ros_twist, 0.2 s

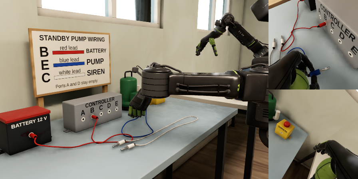R 463 -365 304, 0 0 -100, 100 0 0, 96, tips 15 -12 123, 21 106 124, 4 106 125, -13 107 122, -28 104 102. L 535 214 40, 31 -30 -90, -1 -95 31, 3, tips 18 -33 107, 19 -58 109, 7 -44 66, -10 -42 59, -22 -41 53. Base. Camera -87 972 352, 63 -75 -19, -77 -64 0

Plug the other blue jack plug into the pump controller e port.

right_twist: {linear: {x: 0.000, y: 0.000, z: 0.000}, angular: {x: 0.00, y: 0.00, z: 0.00}}
right_gripper: {position: 0.096}
right_thumb: {thumb_x: 0.000, thumb_y: 0.000, thumb_z: 0.000}
right_index: {index_x: 0.000, index_y: 0.000, index_z: 0.000}
right_middle: {middle_x: 0.000, middle_y: 0.000, middle_z: 0.000}
right_ring: {ring_x: 0.000, ring_y: 0.000, ring_z: 0.000}
right_little: {little_x: 0.000, little_y: 0.000, little_z: 0.000}
left_twist: {linear: {x: 0.002, y: -0.001, z: 0.001}, angular: {x: 0.00, y: 0.01, z: 0.01}}
left_gripper: {position: 0.000}
left_thumb: {thumb_x: 0.000, thumb_y: 0.000, thumb_z: 0.000}
left_index: {index_x: 0.000, index_y: 0.000, index_z: 0.000}
left_middle: {middle_x: 0.000, middle_y: 0.000, middle_z: 0.005}
left_ring: {ring_x: 0.000, ring_y: 0.000, ring_z: 0.000}
left_little: {little_x: 0.000, little_y: 0.000, little_z: 0.000}
cmd_vel: {linear: {x: 0.000, y: 0.000}, angular: {z: 0.00}}
